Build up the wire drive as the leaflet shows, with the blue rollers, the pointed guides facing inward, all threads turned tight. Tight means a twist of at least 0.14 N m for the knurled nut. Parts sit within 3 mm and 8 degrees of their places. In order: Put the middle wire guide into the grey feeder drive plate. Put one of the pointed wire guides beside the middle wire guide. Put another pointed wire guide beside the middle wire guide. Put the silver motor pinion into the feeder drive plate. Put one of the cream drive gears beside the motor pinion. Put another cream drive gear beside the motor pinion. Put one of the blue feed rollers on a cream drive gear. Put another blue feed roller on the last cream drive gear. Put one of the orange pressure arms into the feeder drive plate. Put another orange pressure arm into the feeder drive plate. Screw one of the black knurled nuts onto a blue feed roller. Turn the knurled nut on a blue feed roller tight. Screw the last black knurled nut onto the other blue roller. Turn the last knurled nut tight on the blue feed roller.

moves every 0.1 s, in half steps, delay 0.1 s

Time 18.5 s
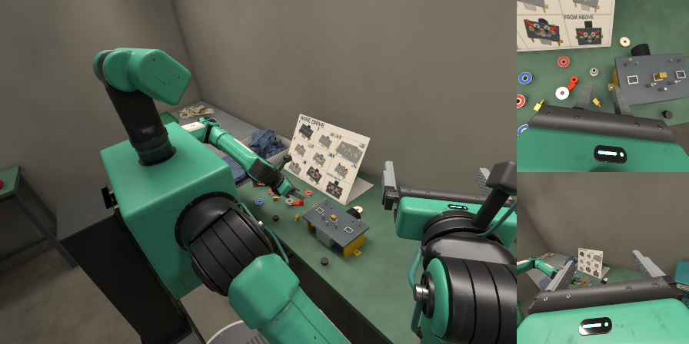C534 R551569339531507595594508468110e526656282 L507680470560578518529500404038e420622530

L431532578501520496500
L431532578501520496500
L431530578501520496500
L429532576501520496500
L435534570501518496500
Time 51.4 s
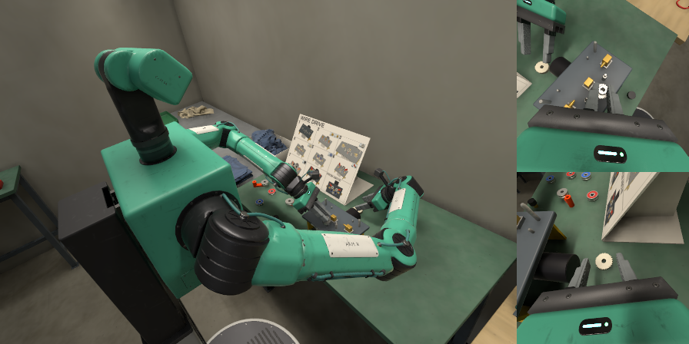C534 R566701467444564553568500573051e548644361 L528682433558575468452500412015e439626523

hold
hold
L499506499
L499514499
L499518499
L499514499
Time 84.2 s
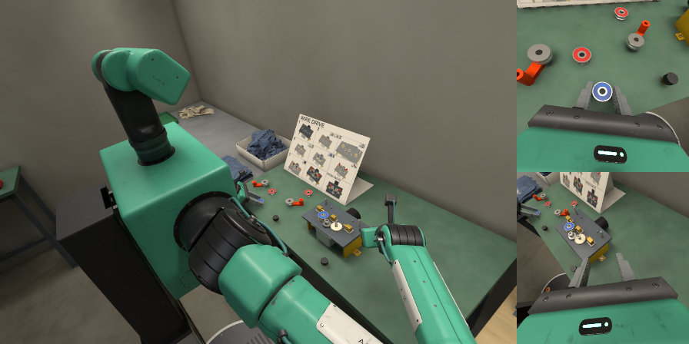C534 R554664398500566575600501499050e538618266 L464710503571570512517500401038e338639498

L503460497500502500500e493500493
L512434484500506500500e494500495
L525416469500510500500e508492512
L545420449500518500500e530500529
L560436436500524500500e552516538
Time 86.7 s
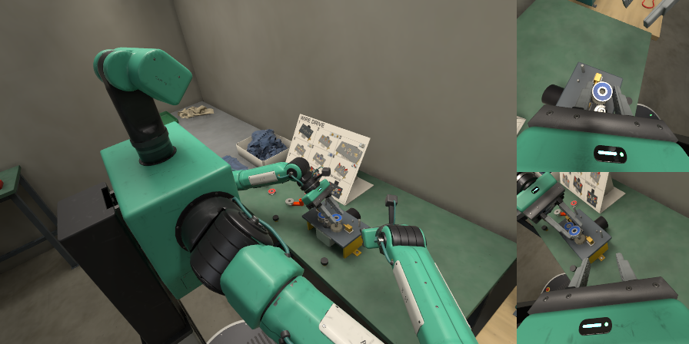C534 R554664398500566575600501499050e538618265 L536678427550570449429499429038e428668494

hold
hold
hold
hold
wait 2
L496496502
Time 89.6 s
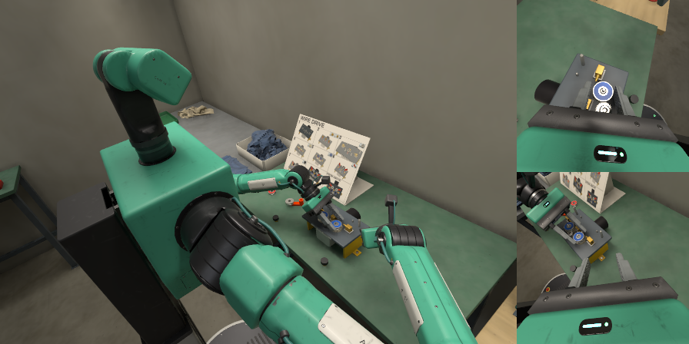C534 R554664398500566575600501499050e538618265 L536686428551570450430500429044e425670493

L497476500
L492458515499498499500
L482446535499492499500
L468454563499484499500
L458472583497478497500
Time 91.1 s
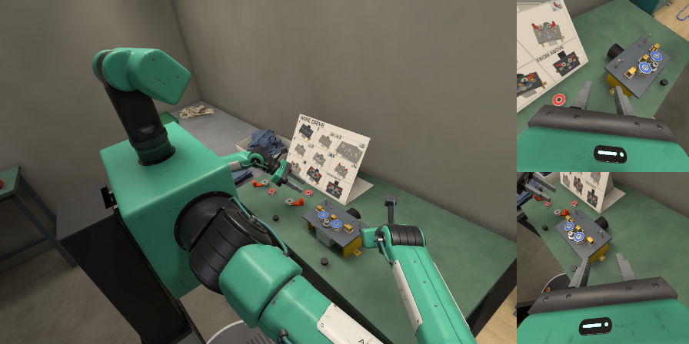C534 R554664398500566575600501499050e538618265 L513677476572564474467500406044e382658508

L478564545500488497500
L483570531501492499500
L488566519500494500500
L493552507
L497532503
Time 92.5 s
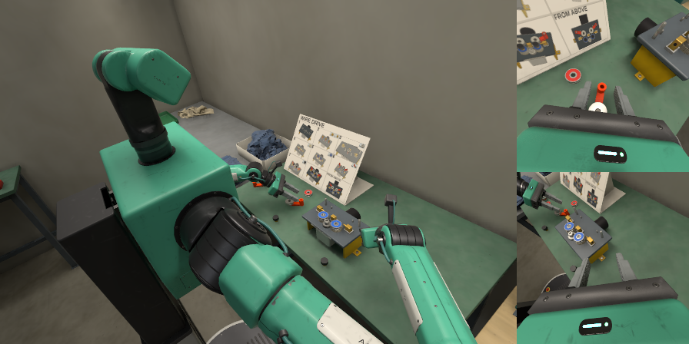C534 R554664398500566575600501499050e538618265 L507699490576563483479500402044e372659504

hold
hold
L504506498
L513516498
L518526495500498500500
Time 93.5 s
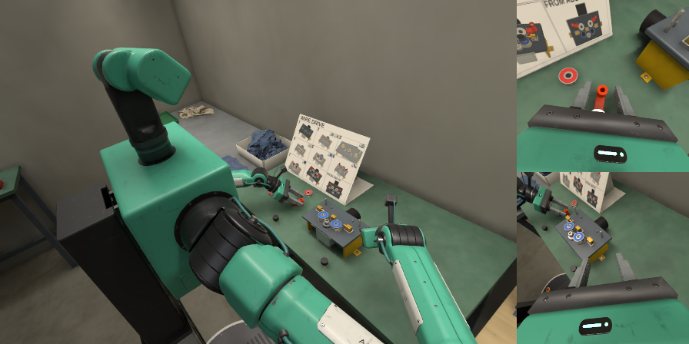C534 R554664398500566575600501499050e538618265 L512707489576563484480500402044e377664500

L499498499
L499498499500500500466
hold
hold
hold
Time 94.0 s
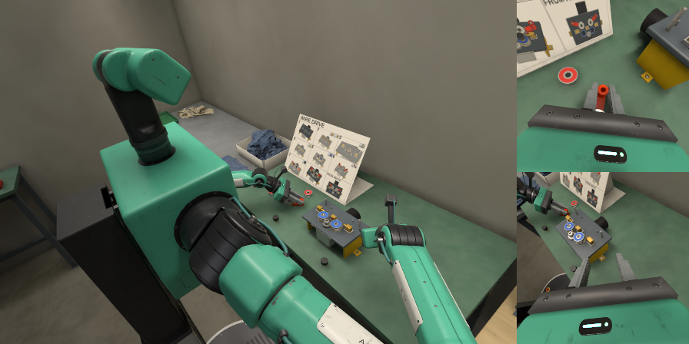C534 R554664398500566575600501499050e538618265 L512707489576563484480500402019e377664500

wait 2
L499480499
L499460499
L501432496
L505408488500502500500
L513396477500504500500
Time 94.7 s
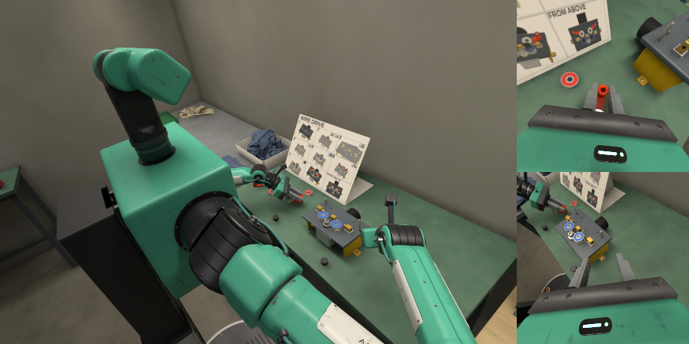C534 R554664398500566575600501499050e538618265 L512700488576563484480500402019e377663502

L519398466500506500500
L530406449500508500500
L539418436500510500500
L545438422500514500500
L552456415499516499500
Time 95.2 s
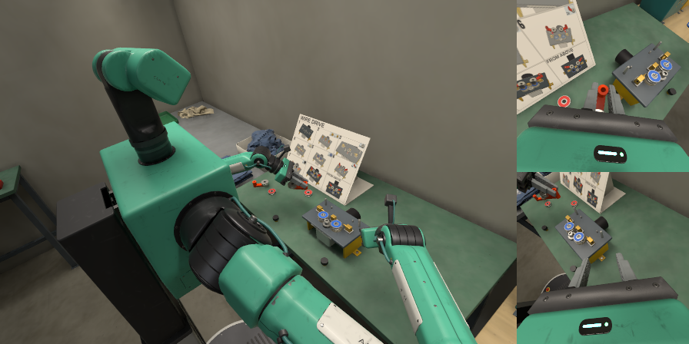C534 R554664398500566575600501499050e538618265 L518675478575564480474500403019e388663505

L554470409499516499500
L554482406500516500500
L554490406500516500500
L556494405500516500500
L554496406500516500500
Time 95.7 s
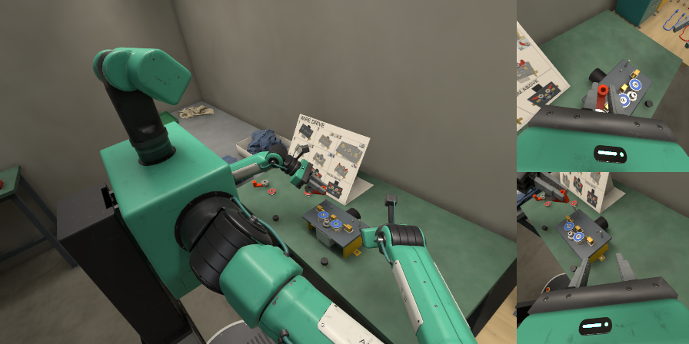C534 R554664398500566575600501499050e538618265 L533669455571563469460500408019e412668499

L552498409501514499500
L545512420501512499500
L536526436500510500500
L519532464499508499500
L505528488
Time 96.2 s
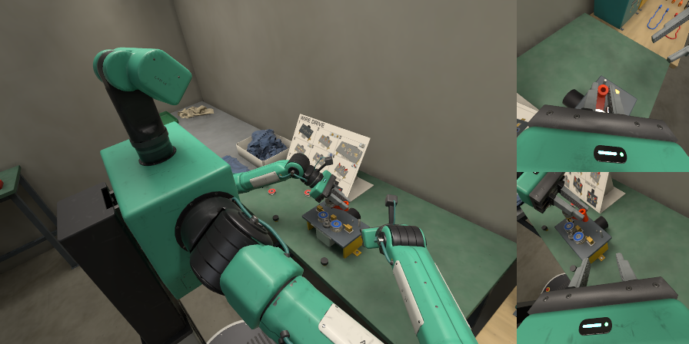C534 R554664398500566575600501499050e538618265 L546670434567563462450500413019e430671489

L496518502500500500500
hold
hold
hold
L497496500
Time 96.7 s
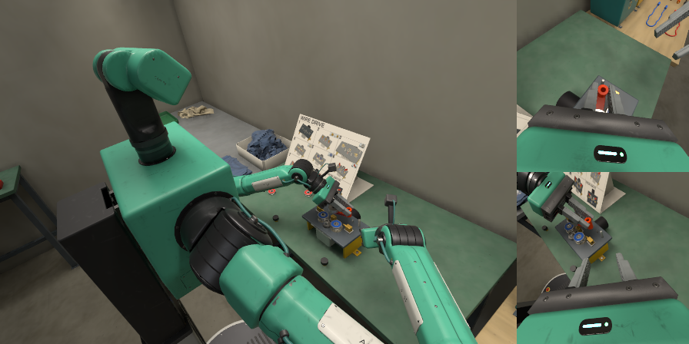C534 R554664398500566575600501499050e538618265 L548676431566563460448500414019e430672487

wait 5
L496498502
hold
L496498502
hold
hold
L507498495
L515498489
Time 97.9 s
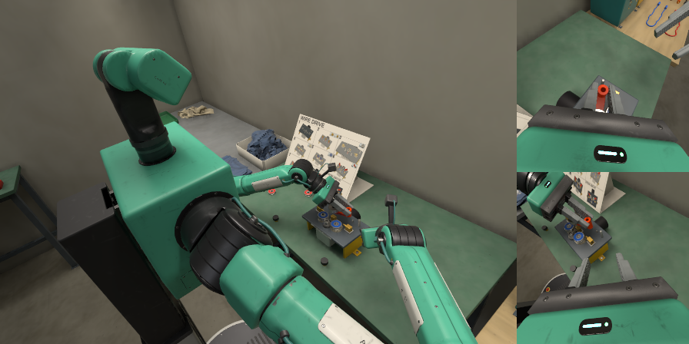C534 R554664398500566575600501499050e538618265 L548676431566563460448500414019e430672487

L523496483
L524496482499500499500
L525498484
L519498488
L509502492
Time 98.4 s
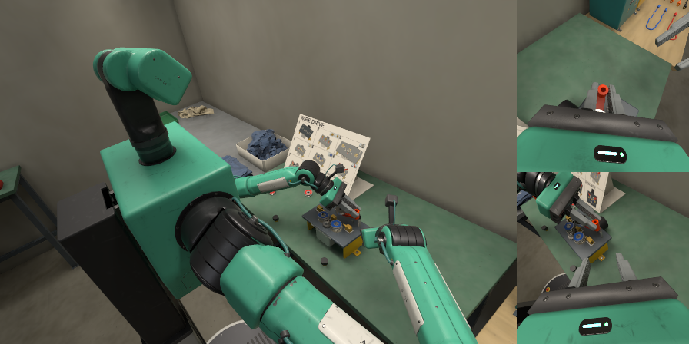C534 R554664398500566575600501499050e538618265 L554676427567563460448500414019e436672484

L501510499
L497514500
L496512502
L496508502
hold
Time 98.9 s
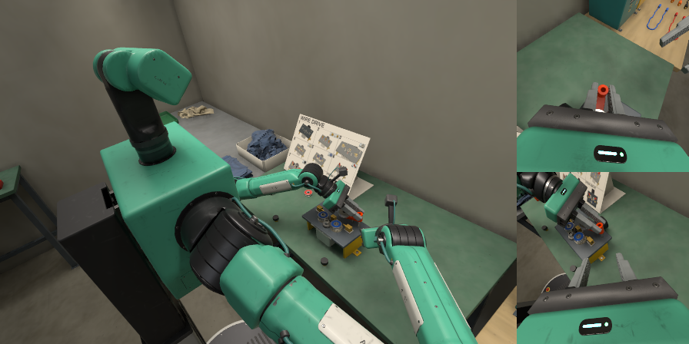C534 R554664398500566575600501499050e538618265 L555678426567562460448500414019e436672483

hold
hold
L497504500
L497514500
L496520502
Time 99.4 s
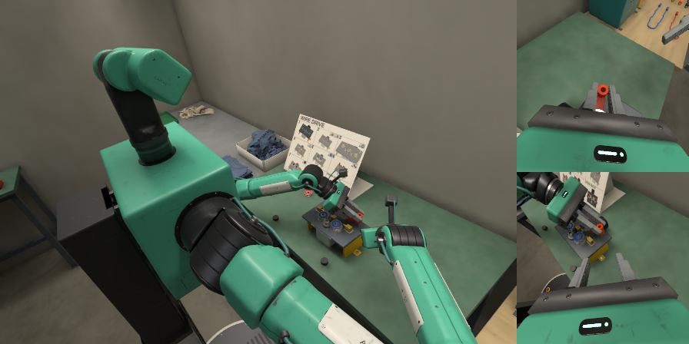C534 R554664398500566575600501499050e538618265 L555679426567563460448500414019e436672482

L496522502
L496522502
L496518502
L497510503
hold
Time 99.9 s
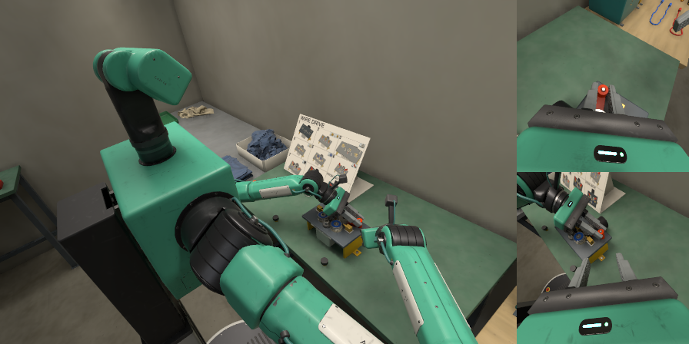C534 R554664398500566575600501499050e538618265 L555685426567562460448500414019e434674481

hold
hold
L497502500500500500510
L497502500500500500505
L497500500
L497496500
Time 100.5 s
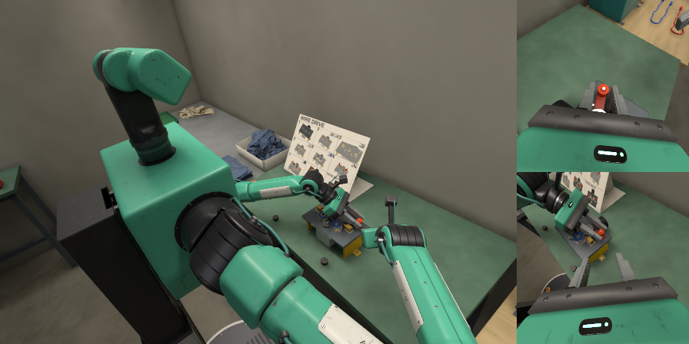C534 R554664398500566575600501499050e538618266 L555686426566563460449500414025e434674481

L497488500
L497474500
L495452503
L491428508499498499500
L476424524500494500520
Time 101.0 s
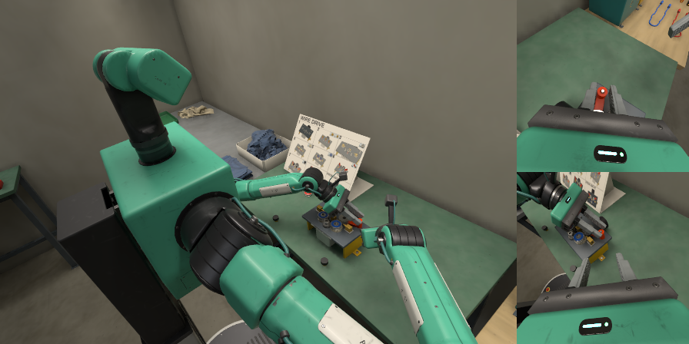C534 R554664398500566575600501499050e538618265 L555681427567563460448500414024e435673482

L455436548500488500500
L436460569500484500500
L425488578500482500500
L422508581500480500500
L424518582501480501500
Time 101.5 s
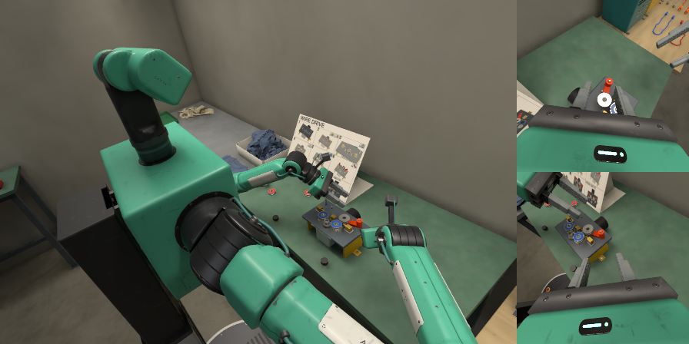C534 R554664398500566575600501499050e538618265 L543668440571563467458500409044e425671491

L425520581501480501500
L425520581500480500500
L424520579500480500500
L422520581499480501500
R497498500 L424520582501480501500
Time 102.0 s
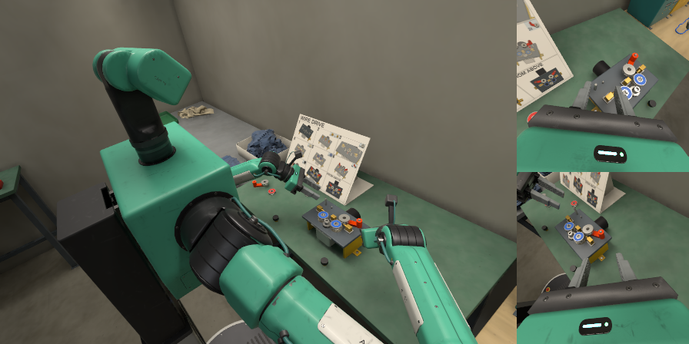C534 R554664398500566575600501499050e538618265 L526673459575563479474500403044e399670497

L425520581501480501500
L425520581501480501500
L424520579500480500500
L424520579500480500500
L424520579500478500500
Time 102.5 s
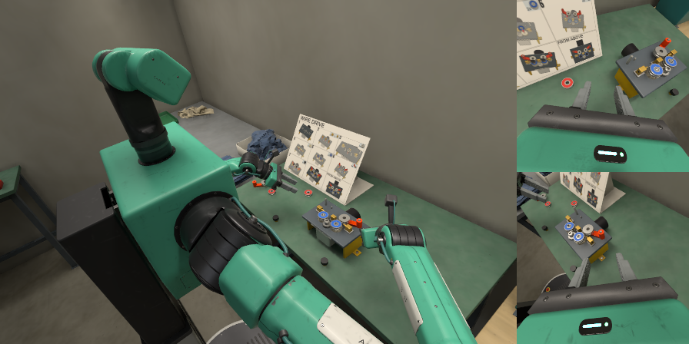C534 R554664398500566575600501499050e538618265 L504679482577564495493499400044e372661501

L425520581501478501500
L425520581501480501500
L425518581500480500500
L424520579500480500500
L424520579499480501500e439444496
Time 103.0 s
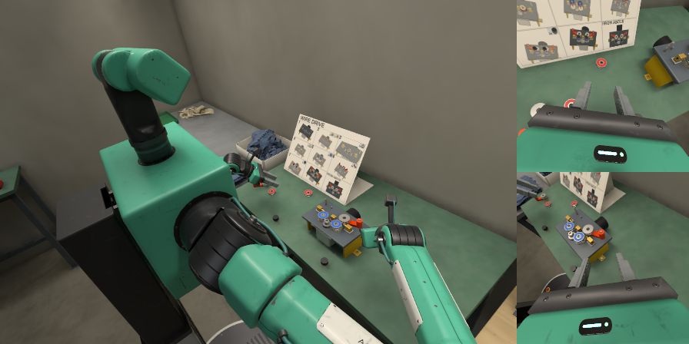C534 R554664398500566575600501499050e538618265 L485684503576564509512499401044e350648501

L425520581500480503500e446448495
L425520581501480501500e451456489
L427520579501478501500e455466481
L428524575500480500500
L435532570500482500500
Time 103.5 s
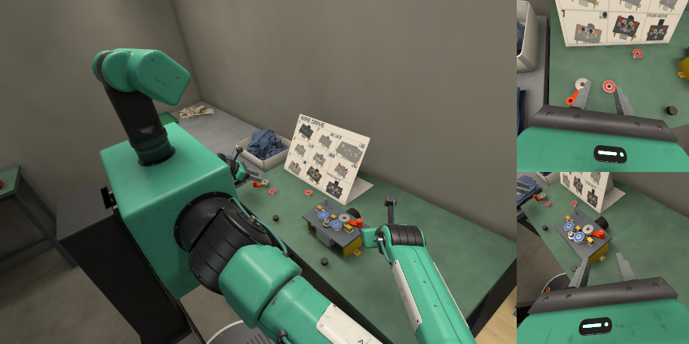C534 R554664398500566575600501499050e538618266 L467690522573565520528499404044e335634499

L449538554501486501500
L471538530501492501500
L488528511500496500500
L496512502500498500500
hold
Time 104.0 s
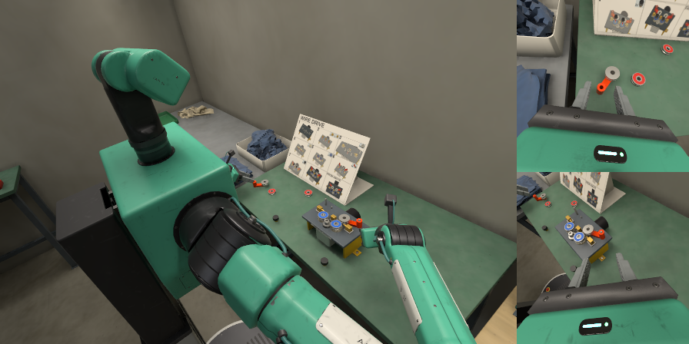C534 R553664398500566575600501499050e538618266 L455699535570566529539499408044e331634494

hold
hold
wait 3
L500498497
hold
hold
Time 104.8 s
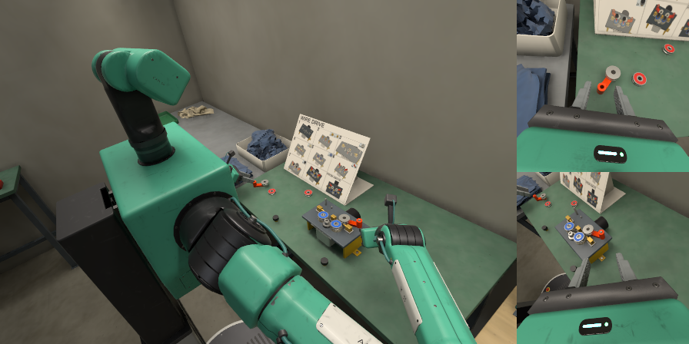C534 R554664398500566575600501499050e538618266 L455699535570566529539499408044e331635494

hold
L507508501
L513518504e516514509
L516526506
L513528506
L509526502
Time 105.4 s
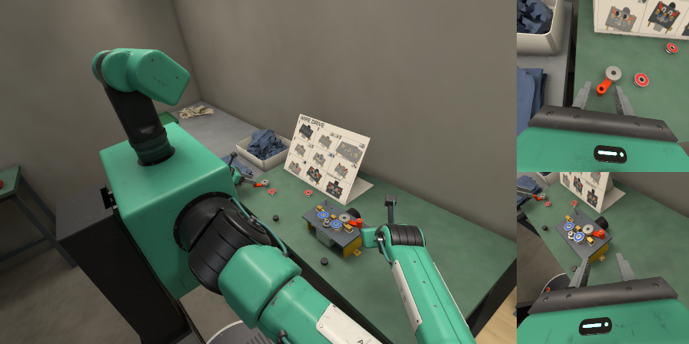C534 R554664398500566575600501499050e538618266 L457703536569566529539499408044e334637495

L504520501
hold
L499502499
hold
L499498499501502501466
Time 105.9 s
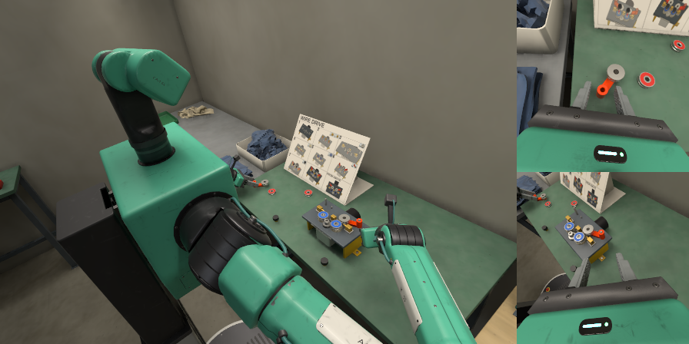C534 R554664398500566575600501499050e538618266 L459707537570566529539499408044e336641495

hold
L499498499501500499500
hold
hold
hold
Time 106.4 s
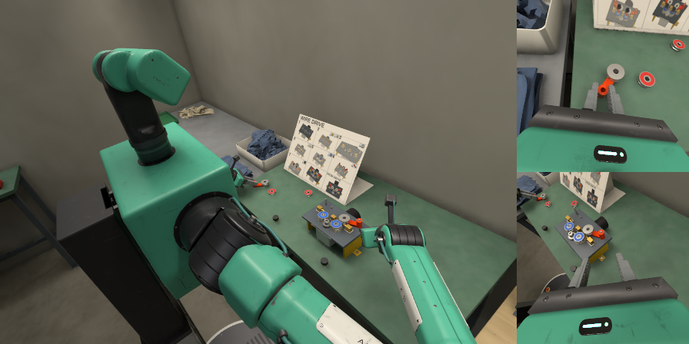C534 R554664398500566575600501499050e538618266 L459707537570565529539500408018e336641494

L500482497
L504466493500502500500
L523448475500512500500
L545440452500524500500e519448557
L563446433500532500500e535448569
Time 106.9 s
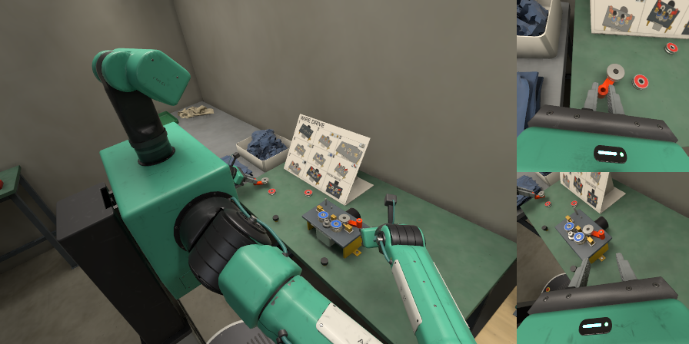C534 R553664398500566575600501499050e538618266 L460702535570566527536500407018e336638497

L569458425500536500500e545458567
L572464422499538499500e554474559
L572464419499540499500
L572466419500540497500
L572466419500540497500
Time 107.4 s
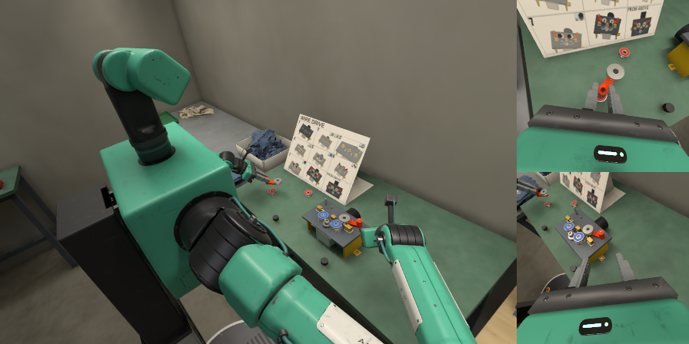C534 R554664398500566575600501499050e538618266 L478691516575566504505500400018e347629512

L572466420499538499500
L573466418500538500500
L575466419500540500500
L575466419499540499500
L573466421499538499500
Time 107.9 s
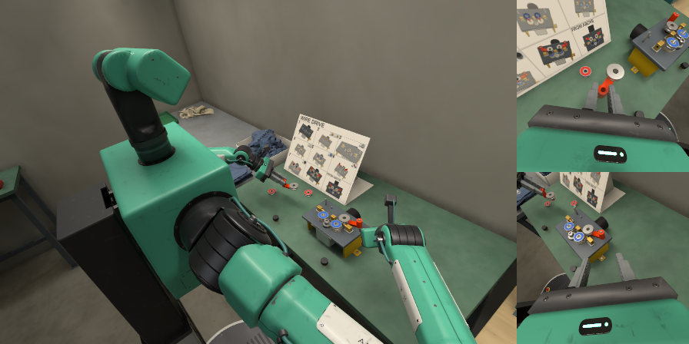C534 R554664398500566575600501499050e538618265 L498683496572566478470500404018e366639517

L572466420499538499500
L572466419499538499500
L573466421499538499500
L572466422501538499500
L571470424501536499500
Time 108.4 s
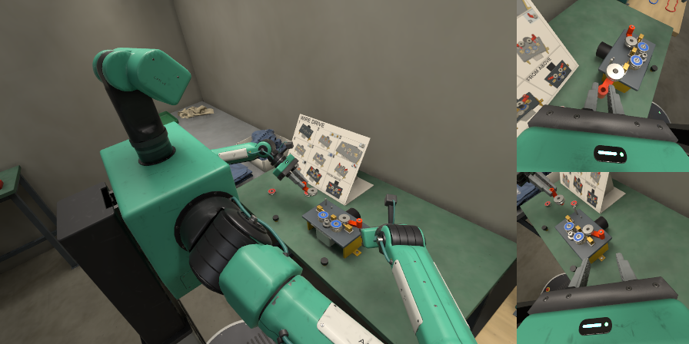C534 R554664398500566575600501499050e538618265 L517675475560565454439499421018e393650517

L564488428500534500500
L553506440499528499500
L531520466499516499500
L509522487
L496516499
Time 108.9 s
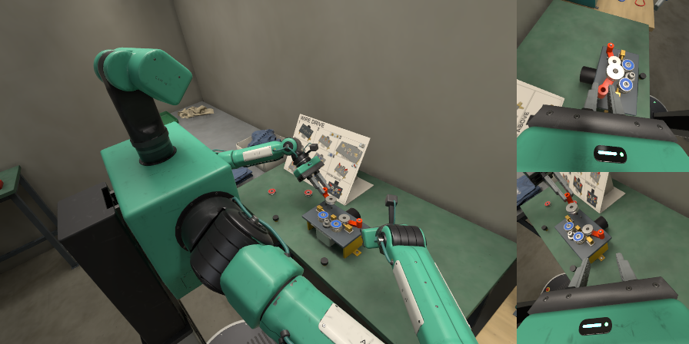C534 R554664398500566575600501499050e538618265 L533674459545565440420500440018e418654512

L494504500500500500500
hold
hold
hold
L497498500
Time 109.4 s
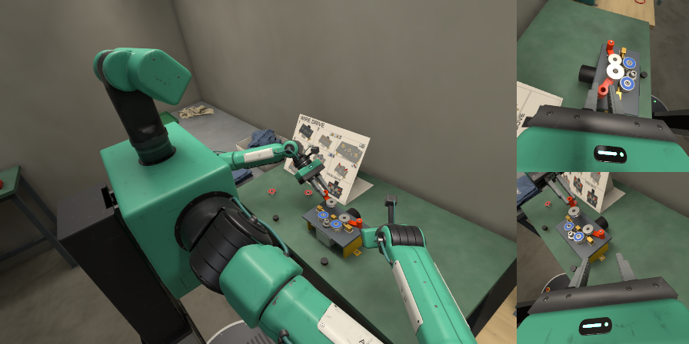C534 R554664398500566575600501499050e538618265 L533676459545566440420500440018e418655512

L497498500499500499500
hold
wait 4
L496496502
hold
hold
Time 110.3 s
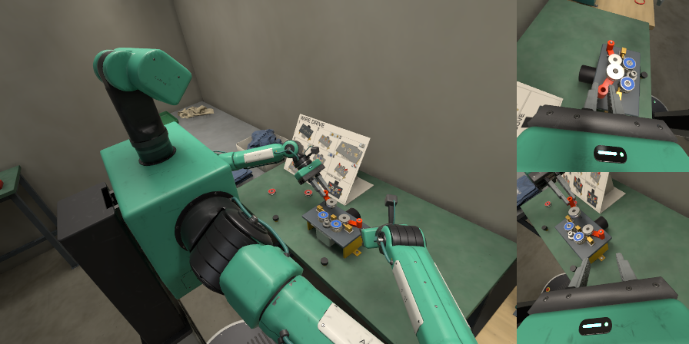C534 R554664398500566575600501499050e538618265 L533676459545565439420500440018e418655512

hold
L497498500500502500500
L497500500500506500500
L497500500500506500500
L497500500499506499500
L497502500
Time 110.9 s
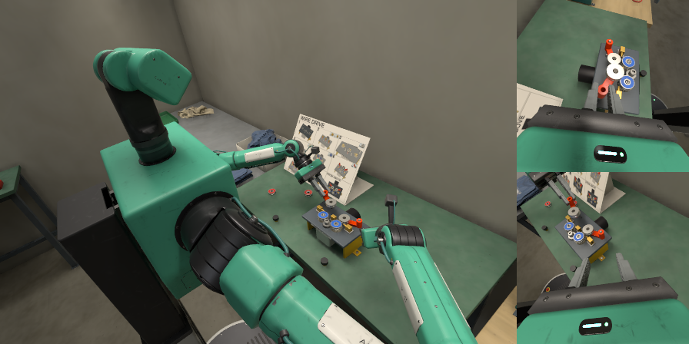C534 R554664398500566575600501499050e538618265 L533676459543565438418500443018e418655512

L496506502
L496508499500500500500
L496510499
hold
hold
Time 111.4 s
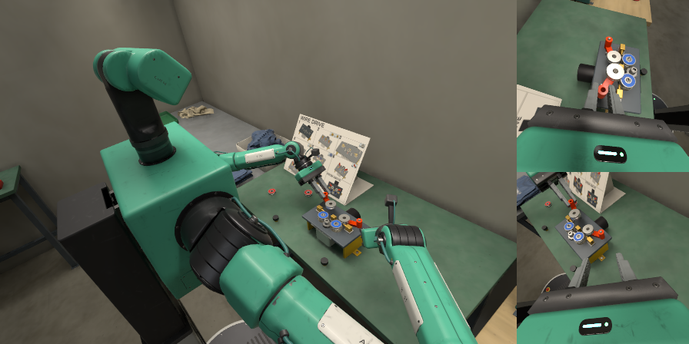C534 R554664398500566575600501499050e538618265 L533679459543565437417500444018e418655511

hold
L497506500
L497514500
L497520500
L496522502
L496522502
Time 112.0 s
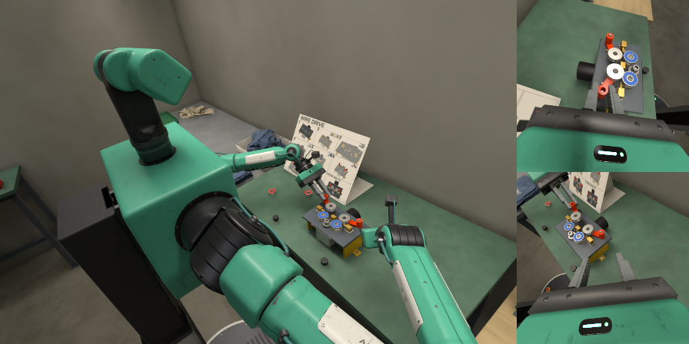C534 R554664398500566575600501499050e538618265 L533682459543565437417500444018e418656510

L497518500
L497510500
hold
hold
L497500500500500500510
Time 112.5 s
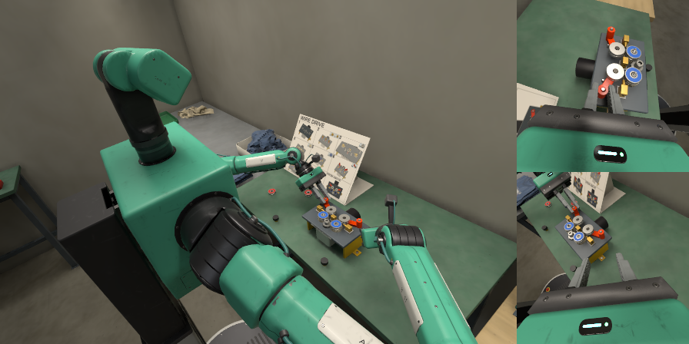C534 R554664398500566575600501499050e538618265 L533686459543565437417500444018e417657509

L497500500500500500506
hold
hold
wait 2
R494498500499496499500 L497490500
R493500502497492500500 L497476500
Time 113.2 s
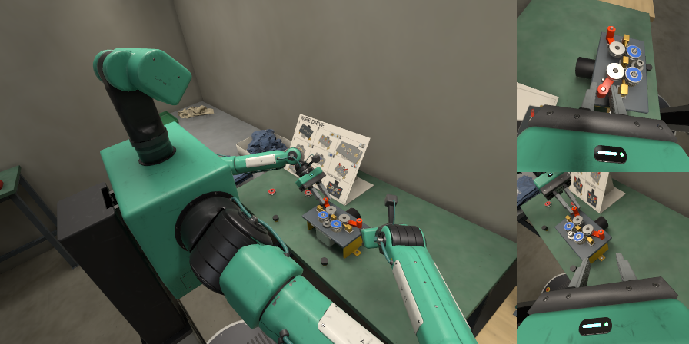C534 R554664398500566575600501499050e538618265 L533686459543565437417500444024e417658509

R489504503493484499500 L492456506500498500526
R483508504490476499500 L484438515500492500500
R478510507489468498500 L469438529500482500500
R476512508487464496500 L449450545503472500500
R476512508486464495500 L437464556501466501500
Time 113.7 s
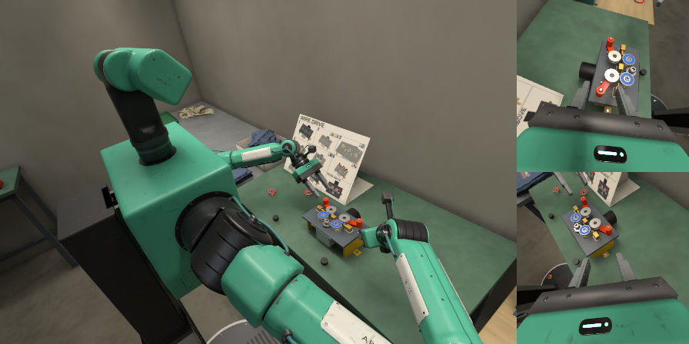C534 R551666399488571570599501516050e541620269 L530675462547565440421500438050e413653514

R475510507486464495500 L431474559500464500500
R475512507486464495500 L433480560499464499500
R478512507487464494500 L433480560500464500500
R478512507485464492500 L437480559500464500500
R479512505487464491500 L438482554500464500500
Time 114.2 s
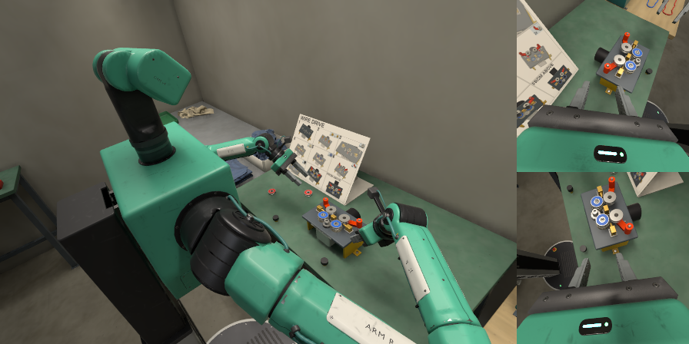C534 R545670401471579554588500547050e546626279 L513668478563566459445500417050e388645520

R479512505488464492500 L447486547500470500500
R478512504490464491500 L461488535501478501500
R478512507490466491500 L477492520501488501500
R478512507489466488500 L491496508500496500500
R479512505489464488500
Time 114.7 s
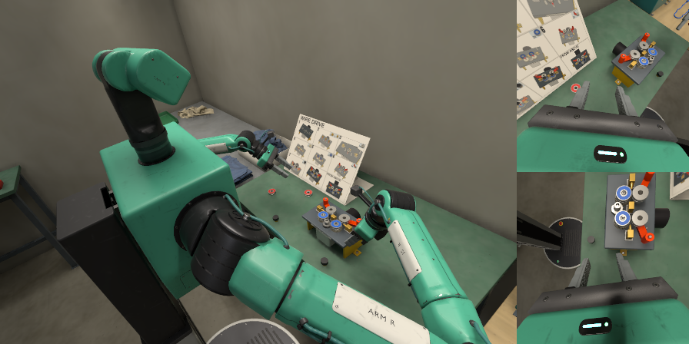C534 R540673402464586535569499573050e551629291 L501665489570567475466500406050e372636521

R478512504492464488500
R478512504492464488500
R478512504492464488500
R479512505495464488500
R479512505496466486500
